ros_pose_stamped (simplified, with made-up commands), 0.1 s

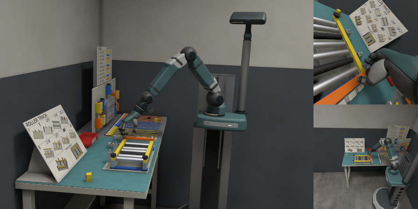R 399 -464 97, 0 0 -100, 57 -82 0, 34, tips 15 23 124, 24 71 125, 6 72 125. Base. Camera 2132 35 628, -96 -19 -19, -20 98 4
pose: {position: {x: 0.3995, y: -0.4643, z: 0.0969}, orientation: {x: -0.955, y: -0.298, z: 0.001, w: 0.001}}
gripper: {position: 0.0341}
thumb: {thumb_x: 0.0151, thumb_y: 0.0226, thumb_z: 0.1245}
index: {index_x: 0.0240, index_y: 0.0711, index_z: 0.1253}
middle: {middle_x: 0.0062, middle_y: 0.0724, middle_z: 0.1254}
base: {forward: 0.0000, left: 0.0000, turn_left: 0.000}

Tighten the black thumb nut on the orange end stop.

pose: {position: {x: 0.3694, y: -0.4835, z: 0.0967}, orientation: {x: -0.963, y: -0.268, z: 0.001, w: 0.001}}
gripper: {position: 0.0335}
thumb: {thumb_x: 0.0150, thumb_y: 0.0227, thumb_z: 0.1245}
index: {index_x: 0.0241, index_y: 0.0715, index_z: 0.1252}
middle: {middle_x: 0.0059, middle_y: 0.0717, middle_z: 0.1251}
base: {forward: 0.0001, left: 0.0000, turn_left: 0.001}
